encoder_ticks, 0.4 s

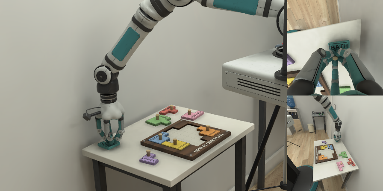R joints -32 69 71 0 40 83, 600 334 29, 0 0 -100, 62 -79 0, 8, tips 0 -12 146, 11 -4 146, 7 10 147, -7 10 146, -12 -4 146. Torso joints 812. Base. Camera -769 1166 752, 77 -55 -33, -60 -80 -6
1689,2834,2857,2052,2500,2995,8,0,-12,146,11,-4,146,7,10,147,-7,10,146,-12,-4,146,812,0,0,2048

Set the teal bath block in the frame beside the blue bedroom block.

1691,2767,2914,2048,2506,3024,0,0,-6,143,3,-1,141,1,2,142,-2,4,142,-3,-1,141,812,0,0,2048
